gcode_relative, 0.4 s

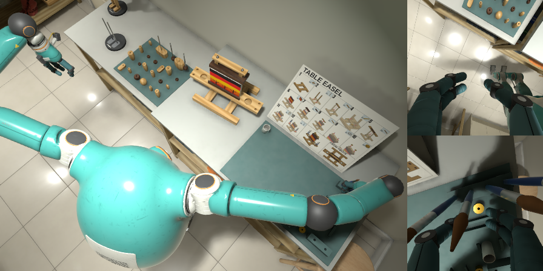R 277 -781 73, -1 0 -100, -62 -79 1, 37, tips 0 -28 145, 12 27 147, -12 26 146. L 341 441 302, 0 0 -100, 0 -100 0, 30, tips 0 25 146, 12 -23 147, -12 -23 147. Base. Camera -25 -278 1102, 33 13 -93, 32 -95 -2

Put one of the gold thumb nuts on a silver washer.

T1 G91 G1 X-2.1 Y-5.7 Z-15.8 A-0.3 B-0.3 C-0.4 S37.4
T2 G91 G1 X0.0 Y0.0 Z0.0 A0.0 B0.0 C0.0 S30.3
